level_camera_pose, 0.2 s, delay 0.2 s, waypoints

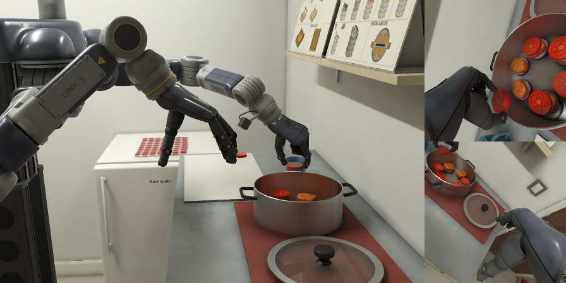R -34 219 738, 0 100 0, 98 0 22, 96, tips 15 -12 123, 21 106 124, 4 106 125, -13 107 122, -28 104 102. L 219 357 1128, 17 94 30, -86 0 51, 28, tips 15 -16 124, 15 -75 125, 6 -44 68, -10 -41 61, -22 -40 55. Base. Camera 490, -1 25 97, 100 2 0
R491555434500600500598500522096t500500500i500500500m500500500r500500500l500500500 L555589532517594530414500551028t500500500i500500500m500500500r500500500l500500500 B500500500

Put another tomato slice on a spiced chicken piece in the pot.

R491555435501600500598499522096 L560590523519594528416500555014t499496500i501504500
